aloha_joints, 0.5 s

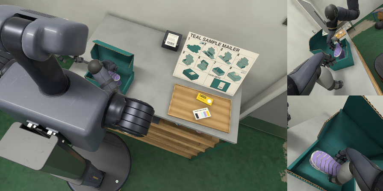R joints 16 -2 -55 106 -20 -97 55, 421 56 926, 0 0 -100, 100 -8 0, 49, tips 15 14 125, 21 78 125, 4 77 126, -12 77 121, -28 73 109. L joints -5 56 -5 106 103 -67 -70, 398 271 960, 6 -27 -96, -23 93 -28, 60, tips 15 -9 125, 21 -84 125, 4 -84 125, -13 -85 121, -28 -87 109. Torso joints 817. Base. Camera -129 -268 1856, 46 7 -88, 32 -94 10
[-0.082, 0.970, -0.095, 1.857, 1.798, -1.163, -1.230, 0.63, 0.015, -0.009, 0.125, 0.021, -0.084, 0.125, 0.004, -0.084, 0.125, -0.013, -0.085, 0.121, -0.028, -0.087, 0.109, 0.271, -0.030, -0.965, 1.853, -0.348, -1.688, 0.959, 0.51, 0.015, 0.014, 0.125, 0.021, 0.078, 0.125, 0.004, 0.077, 0.126, -0.012, 0.077, 0.121, -0.028, 0.073, 0.109, 0.817, 0.000, 0.000, 0.000]

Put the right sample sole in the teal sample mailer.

[-0.083, 0.971, -0.094, 1.858, 1.798, -1.162, -1.230, 0.63, 0.015, -0.009, 0.125, 0.021, -0.084, 0.125, 0.004, -0.084, 0.125, -0.012, -0.086, 0.121, -0.027, -0.087, 0.109, 0.256, -0.015, -0.948, 1.651, -0.348, -1.474, 1.019, 0.35, 0.016, 0.037, 0.121, 0.021, 0.065, 0.123, 0.004, 0.069, 0.124, -0.012, 0.074, 0.122, -0.028, 0.073, 0.109, 0.817, 0.000, 0.000, 0.000]
